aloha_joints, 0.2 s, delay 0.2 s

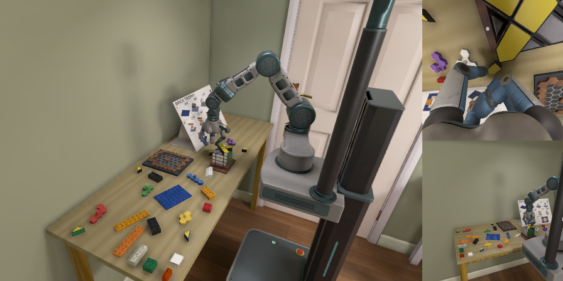R joints 81 -97 32 105 14 39 -21, 491 -117 70, 9 -17 -98, 88 47 0, 34, tips 0 -26 158, -23 0 97, 0 26 157, 14 0 131. Torso joints 578. Base. Camera 29 944 701, 35 -81 -47, -91 -42 4
[1.405, -1.689, 0.567, 1.831, 0.248, 0.687, -0.370, 0.21, 0.000, -0.026, 0.158, -0.023, 0.000, 0.097, 0.000, 0.026, 0.157, 0.014, 0.000, 0.131, 0.578, 0.000, 0.000, 0.000]

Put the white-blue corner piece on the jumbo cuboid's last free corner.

[1.400, -1.689, 0.573, 1.833, 0.258, 0.678, -0.389, 0.21, 0.000, -0.026, 0.158, -0.023, 0.000, 0.098, 0.000, 0.026, 0.157, 0.017, 0.000, 0.129, 0.578, 0.000, 0.000, 0.000]
